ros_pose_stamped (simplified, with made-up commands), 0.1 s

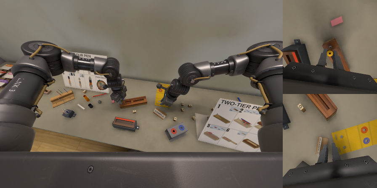R 460 -142 98, 15 23 -96, 96 -28 8, 14. L 483 143 81, 0 0 -100, 89 -46 0, 19. Base. Head 0 54. Camera 123 0 659, 59 0 -81, 0 -100 0
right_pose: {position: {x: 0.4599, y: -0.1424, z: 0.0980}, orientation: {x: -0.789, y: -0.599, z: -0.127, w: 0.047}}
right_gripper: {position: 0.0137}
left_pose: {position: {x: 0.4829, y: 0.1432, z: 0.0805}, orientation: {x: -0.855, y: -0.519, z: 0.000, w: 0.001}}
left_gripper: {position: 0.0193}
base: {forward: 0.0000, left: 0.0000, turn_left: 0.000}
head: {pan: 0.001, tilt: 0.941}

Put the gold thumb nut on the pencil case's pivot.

right_pose: {position: {x: 0.4599, y: -0.1424, z: 0.0979}, orientation: {x: -0.789, y: -0.599, z: -0.127, w: 0.047}}
left_pose: {position: {x: 0.4846, y: 0.1452, z: 0.0774}, orientation: {x: -0.855, y: -0.518, z: 0.000, w: 0.001}}
left_gripper: {position: 0.0000}
